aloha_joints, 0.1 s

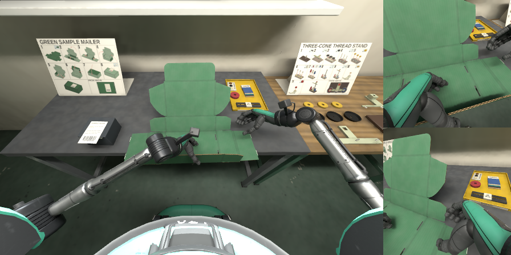R joints 8 45 -4 103 78 -62 14, 471 -227 849, -17 64 -75, 99 14 -10, 54, tips 15 12 124, 21 81 125, 4 81 125, -12 81 121, -27 84 109. L joints 21 35 -52 126 19 -71 82, 361 -19 816, -15 -54 -83, -97 -9 24, 85, tips 15 1 124, 21 -96 127, 4 -101 125, -10 -92 121, -28 -97 106. Torso joints 260. Base. Head 0 47. Camera 123 1 1305, 60 0 -80, 0 -100 0
[0.367, 0.602, -0.910, 2.199, 0.339, -1.236, 1.439, 0.89, 0.015, 0.001, 0.124, 0.021, -0.096, 0.127, 0.004, -0.101, 0.125, -0.010, -0.092, 0.121, -0.028, -0.097, 0.106, 0.144, 0.777, -0.075, 1.792, 1.368, -1.080, 0.244, 0.56, 0.015, 0.012, 0.124, 0.021, 0.081, 0.125, 0.004, 0.081, 0.125, -0.012, 0.081, 0.121, -0.027, 0.084, 0.109, 0.260, 0.000, 0.000, 0.000, 0.000, 0.819]

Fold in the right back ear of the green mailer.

[0.365, 0.598, -0.911, 2.180, 0.354, -1.228, 1.436, 0.88, 0.015, 0.001, 0.124, 0.021, -0.100, 0.125, 0.004, -0.101, 0.125, -0.013, -0.096, 0.122, -0.028, -0.096, 0.106, 0.145, 0.720, -0.028, 1.737, 1.482, -1.034, 0.031, 0.56, 0.015, 0.012, 0.124, 0.021, 0.081, 0.125, 0.004, 0.082, 0.125, -0.012, 0.081, 0.121, -0.028, 0.084, 0.109, 0.259, 0.000, 0.000, 0.000, 0.000, 0.818]
